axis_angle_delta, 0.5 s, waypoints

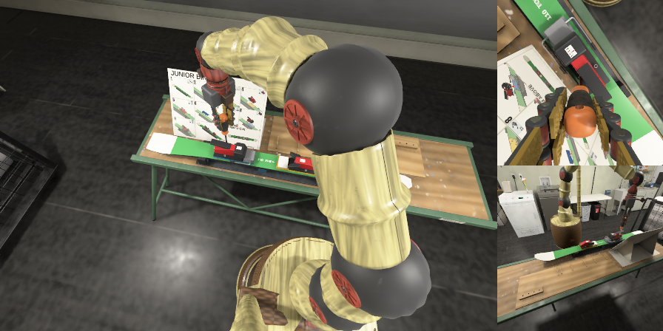R 519 359 249, 1 1 -100, -79 61 0, 31. Base. Camera 40 204 867, 46 6 -89, 14 -99 0

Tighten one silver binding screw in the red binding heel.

position: 0.2 0.0 0.3; rotation: 0.01 0.00 1.00 48.9; gripper: 2.2
base: 0.0 0.0 0.0
